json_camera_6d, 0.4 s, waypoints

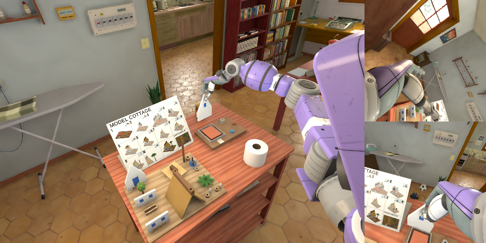R 115 -123 1032, -27 86 43, -51 -51 69, 0, tips 15 37 124, 16 56 125, 6 45 63, -10 43 55. L -73 220 262, -22 -54 81, 90 -44 -5, 96, tips 15 12 123, 21 -106 124, 4 -106 125, -13 -107 122. Base. Camera 1597, -7 -79 -61
{"right": {"position": [0.115, -0.123, 1.032], "rotation": [-0.815, 0.037, -0.578, -0.513, -0.509, 0.691], "gripper": 0.000, "thumb": [0.015, 0.037, 0.124], "index": [0.016, 0.056, 0.125], "middle": [0.006, 0.045, 0.063], "ring": [-0.010, 0.043, 0.055]}, "left": {"position": [-0.073, 0.220, 0.262], "rotation": [-0.382, -0.718, -0.582, 0.897, -0.440, -0.046], "gripper": 0.096, "thumb": [0.015, 0.012, 0.123], "index": [0.021, -0.106, 0.124], "middle": [0.004, -0.106, 0.125], "ring": [-0.013, -0.107, 0.122]}, "base": [0.000, 0.000, 0.000]}

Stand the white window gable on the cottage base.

{"right": {"position": [0.128, -0.079, 1.086], "rotation": [-0.805, 0.048, -0.592, -0.529, -0.510, 0.678], "gripper": 0.000, "thumb": [0.016, 0.049, 0.120], "index": [0.018, 0.044, 0.121], "middle": [0.006, 0.045, 0.062], "ring": [-0.010, 0.042, 0.056]}, "left": {"position": [-0.074, 0.220, 0.262], "rotation": [-0.382, -0.718, -0.582, 0.897, -0.440, -0.046], "gripper": 0.096, "thumb": [0.015, 0.012, 0.123], "index": [0.021, -0.106, 0.124], "middle": [0.004, -0.106, 0.125], "ring": [-0.013, -0.107, 0.122]}, "base": [0.000, 0.000, 0.000]}
